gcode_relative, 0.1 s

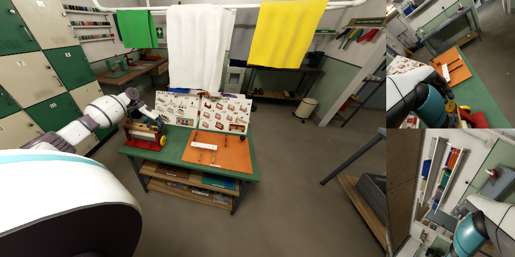R 396 -562 411, 91 39 15, 39 -92 3, 119, tips 21 -14 152, 30 130 154, 6 130 155. L 523 686 193, 1 1 -100, -51 86 0, 33, tips 20 -31 153, 30 -86 154, 6 -84 155. Base. Head 37 39. Camera 133 52 750, 62 47 -63, 61 -79 0

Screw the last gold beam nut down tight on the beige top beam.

T2 G91 G1 X-0.3 Y-0.3 Z1.5 A0.0 B0.0 C4.6 S32.7
